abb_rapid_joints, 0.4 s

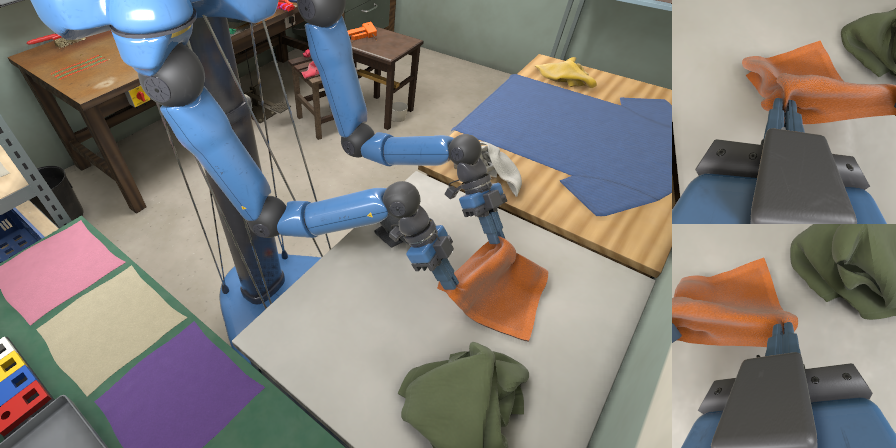R joints -25 16 101 -13 -82 20, 609 -27 263, 60 3 -80, 5 -100 0, 4. L joints 0 11 102 16 -73 -22, 635 162 256, 64 -25 -73, -38 -93 -1, 7. Torso joints 660. Base. Camera 780 -615 1047, -44 53 -72, 79 61 -3
T_ROB_R: MoveAbsJ [-24.6,15.6,100.8,-12.8,-81.6,19.7], vmax, fine, tool0;
T_ROB_R: g_MoveTo 3.6;
T_ROB_L: MoveAbsJ [0.3,11.3,102.4,15.6,-73.3,-21.6], vmax, fine, tool0;
T_ROB_L: g_MoveTo 6.7;
Set_torso [660.1];
Set_base [0.0,0.0,0.0];

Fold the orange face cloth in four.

T_ROB_R: MoveAbsJ [-27.1,16.3,105.7,-15.6,-84.3,20.8], vmax, fine, tool0;
T_ROB_R: g_MoveTo 0.0;
T_ROB_L: MoveAbsJ [0.1,9.3,112.0,10.9,-76.5,-13.1], vmax, fine, tool0;
T_ROB_L: g_MoveTo 5.4;
Set_base [0.0,-0.1,0.0];
